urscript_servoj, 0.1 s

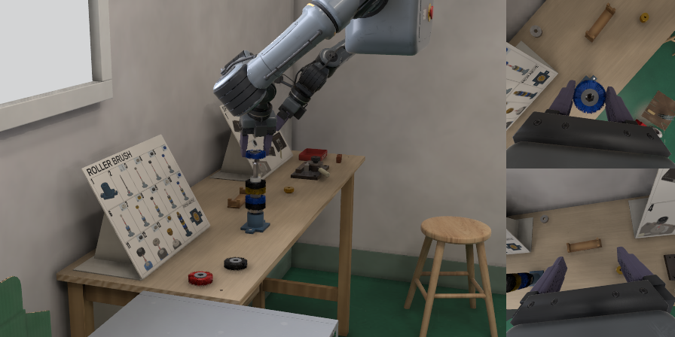R joints 26 73 -72 127 -11 -50 -90, 401 -279 235, 60 6 -80, 9 -100 0, 94. L joints 44 28 -74 112 -68 -45 -87, 366 -4 228, 21 -33 -92, -84 -54 0, 56. Torso joints 615. Base. Camera -328 1934 709, 33 -91 -25, -94 -34 0
servoj([0.4609, 1.2749, -1.2555, 2.2236, -0.1973, -0.8804, -1.5718]) # right
rq_move(0) # right
servoj([0.7729, 0.4866, -1.2905, 1.9522, -1.1954, -0.7859, -1.5130]) # left
rq_move(104) # left
set_torso([0.615])
set_base([0.000, 0.000, 0.0000])

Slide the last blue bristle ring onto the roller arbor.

rq_move(1) # right
servoj([0.7468, 0.4960, -1.3085, 1.9230, -1.1187, -0.7949, -1.5898]) # left
rq_move(131) # left
set_base([0.000, 0.000, 0.0003])
